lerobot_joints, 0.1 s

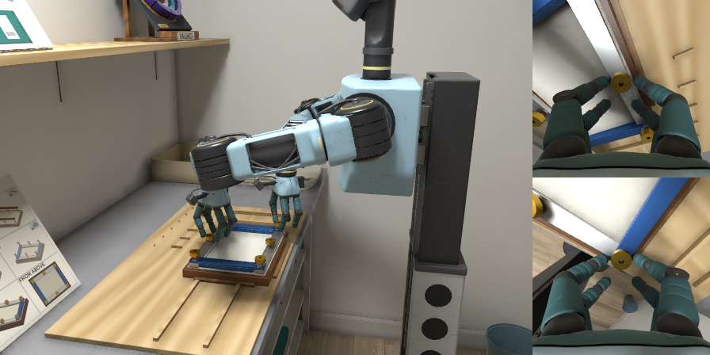R joints 63 51 -92 140 -118 88 -33, 275 -129 892, 0 0 -100, 54 -84 0, 31, tips 19 -24 131, 19 23 131, -19 23 131, -19 -23 131. L joints 76 11 -94 84 -104 83 49, 444 -21 887, 0 0 -100, 90 -44 0, 32, tips 19 24 131, 19 -24 131, -19 -23 131, -19 23 131. Torso joints 735. Base. Camera 56 1143 1403, 20 -94 -29, -98 -21 0
{"right_j1.pos": 63.1, "right_j2.pos": 51.3, "right_j3.pos": -91.7, "right_j4.pos": 139.8, "right_j5.pos": -118.4, "right_j6.pos": 88.2, "right_j7.pos": -33.4, "right_grip.pos": 28, "right_thumb_x.pos": 18.9, "right_thumb_y.pos": -24.1, "right_thumb_z.pos": 130.6, "right_index_x.pos": 18.6, "right_index_y.pos": 23.4, "right_index_z.pos": 131.1, "right_middle_x.pos": -18.6, "right_middle_y.pos": 23.3, "right_middle_z.pos": 131.2, "right_ring_x.pos": -18.6, "right_ring_y.pos": -23.4, "right_ring_z.pos": 130.9, "left_j1.pos": 75.8, "left_j2.pos": 11.1, "left_j3.pos": -93.6, "left_j4.pos": 84.5, "left_j5.pos": -103.5, "left_j6.pos": 82.7, "left_j7.pos": 48.9, "left_grip.pos": 28, "left_thumb_x.pos": 19.0, "left_thumb_y.pos": 23.9, "left_thumb_z.pos": 131.3, "left_index_x.pos": 18.6, "left_index_y.pos": -23.9, "left_index_z.pos": 131.2, "left_middle_x.pos": -18.6, "left_middle_y.pos": -22.9, "left_middle_z.pos": 130.7, "left_ring_x.pos": -18.6, "left_ring_y.pos": 22.8, "left_ring_z.pos": 130.7, "t1.pos": 735.2, "forward.pos": 0.0, "left.pos": 0.0, "turn_left.pos": 0.0}

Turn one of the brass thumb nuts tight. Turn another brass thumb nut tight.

{"right_j1.pos": 67.3, "right_j2.pos": 52.7, "right_j3.pos": -94.6, "right_j4.pos": 139.0, "right_j5.pos": -116.4, "right_j6.pos": 85.8, "right_j7.pos": -69.1, "right_grip.pos": 28, "right_thumb_x.pos": 18.9, "right_thumb_y.pos": -24.2, "right_thumb_z.pos": 130.6, "right_index_x.pos": 18.6, "right_index_y.pos": 22.7, "right_index_z.pos": 131.0, "right_middle_x.pos": -18.6, "right_middle_y.pos": 23.0, "right_middle_z.pos": 131.4, "right_ring_x.pos": -18.6, "right_ring_y.pos": -22.8, "right_ring_z.pos": 131.3, "left_j1.pos": 74.0, "left_j2.pos": 10.0, "left_j3.pos": -91.1, "left_j4.pos": 81.3, "left_j5.pos": -104.9, "left_j6.pos": 84.1, "left_j7.pos": 81.4, "left_grip.pos": 29, "left_thumb_x.pos": 19.0, "left_thumb_y.pos": 24.0, "left_thumb_z.pos": 131.3, "left_index_x.pos": 18.6, "left_index_y.pos": -24.7, "left_index_z.pos": 131.2, "left_middle_x.pos": -18.6, "left_middle_y.pos": -22.7, "left_middle_z.pos": 130.7, "left_ring_x.pos": -18.6, "left_ring_y.pos": 23.2, "left_ring_z.pos": 130.8, "t1.pos": 735.2, "forward.pos": 0.0, "left.pos": -0.1, "turn_left.pos": 0.0}
